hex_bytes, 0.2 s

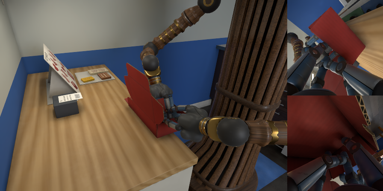R 109 491 683, 26 84 -48, 39 -54 -74, 0, tips 0 27 159, 32 5 189, -1 36 191, -32 3 190. L 134 436 613, -41 44 80, 20 90 -39, 0, tips 0 -28 160, 32 -8 189, -1 -35 190, -31 -7 189. Base. Camera 1382, 1 46 89, 100 -1 0

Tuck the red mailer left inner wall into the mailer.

800800800800800800FFF80080080080080080080080080080080080080288B845800800800FFF800800800800800800800800800800800800800800800
